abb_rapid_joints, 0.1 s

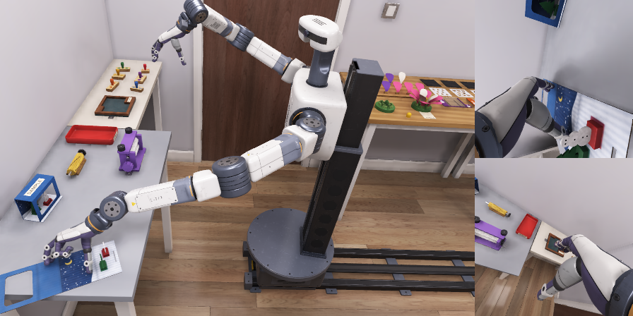R joints 111 17 -71 73 71 -98 53, 623 -48 332, 0 0 -100, 100 0 0, 96, tips 15 -12 123, 21 106 124, 4 106 125, -13 107 122, -28 104 102. L joints 93 54 -117 41 79 -28 -8, 697 689 15, 7 58 -81, -100 4 -6, 96, tips 14 12 123, 24 -106 124, 7 -106 126, -10 -40 66, -21 -39 60. Torso joints 547. Base. Camera 213 1198 860, 7 -79 -61, -99 -14 7
T_ROB_R: MoveAbsJ [110.7,16.6,-71.3,73.4,70.9,-98.4,52.8], vmax, fine, tool0;
T_ROB_R: g_MoveTo 96.0;
T_ROB_R: Set_thumb [14.9,-12.0,123.1];
T_ROB_R: Set_index [21.1,105.6,124.2];
T_ROB_R: Set_middle [3.9,106.3,125.3];
T_ROB_R: Set_ring [-12.6,106.7,121.6];
T_ROB_R: Set_little [-28.1,104.4,102.2];
T_ROB_L: MoveAbsJ [92.7,53.8,-116.6,40.8,78.6,-28.3,-7.9], vmax, fine, tool0;
T_ROB_L: g_MoveTo 96.0;
T_ROB_L: Set_thumb [14.2,12.5,122.8];
T_ROB_L: Set_index [23.7,-105.7,124.3];
T_ROB_L: Set_middle [6.6,-106.0,125.6];
T_ROB_L: Set_ring [-9.7,-40.4,65.6];
T_ROB_L: Set_little [-21.5,-39.0,59.7];
Set_torso [546.6];
Set_base [0.0,0.0,0.0];

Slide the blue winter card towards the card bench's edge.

T_ROB_R: MoveAbsJ [110.7,16.5,-71.3,73.2,70.9,-98.3,52.8], vmax, fine, tool0;
T_ROB_L: MoveAbsJ [92.9,53.1,-117.8,41.5,75.1,-29.3,-2.0], vmax, fine, tool0;
T_ROB_L: Set_thumb [15.7,11.7,123.8];
T_ROB_L: Set_index [24.0,-105.5,124.5];
T_ROB_L: Set_middle [6.5,-106.2,124.8];
T_ROB_L: Set_little [-21.0,-39.0,59.0];
Set_base [-0.1,0.0,0.0];
